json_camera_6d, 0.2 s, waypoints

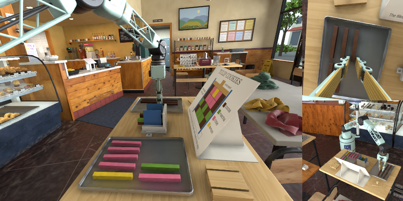R 57 6 981, 5 94 33, -13 34 -93, 25. Base. Camera 367, -5 -94 -33
{"arm": {"position": [0.057, 0.006, 0.981], "rotation": [0.990, -0.006, -0.144, -0.134, 0.337, -0.932], "gripper": 0.025}, "base": [0.000, 0.000, 0.000]}

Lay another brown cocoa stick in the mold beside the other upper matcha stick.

{"arm": {"position": [0.057, 0.006, 0.981], "rotation": [0.990, -0.007, -0.144, -0.134, 0.337, -0.932], "gripper": 0.010}, "base": [0.000, 0.000, 0.000]}
